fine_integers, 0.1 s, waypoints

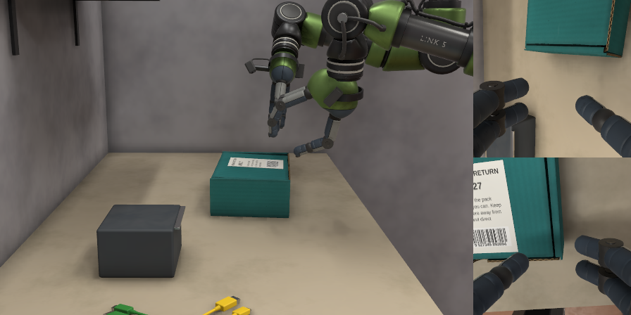R 418 -153 147, 10 11 -99, 3 -99 -11, 39, tips 0 -29 145, 12 27 147, -12 27 146. L 388 126 165, 64 -21 -74, -76 -2 -65, 39, tips 0 29 145, 12 -28 146, -12 -27 146. Base. Camera 381 1118 363, 10 -97 -23, -100 -10 0
41754,-15332,14724,-30305,-380,-1521,3864,0,-2851,14545,1152,2732,14682,-1152,2715,14625,38761,12633,16528,-18165,19293,-8929,3921,0,2876,14527,1151,-2770,14640,-1152,-2741,14616,0,0,0

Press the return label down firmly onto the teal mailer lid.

41032,-21458,16286,-29711,-260,-2573,3961,0,-2822,14534,1151,2715,14681,-1152,2759,14633,38767,12659,16504,-18259,19283,-8767,3881,0,2883,14522,1152,-2740,14632,-1151,-2751,14610,59,3,-2
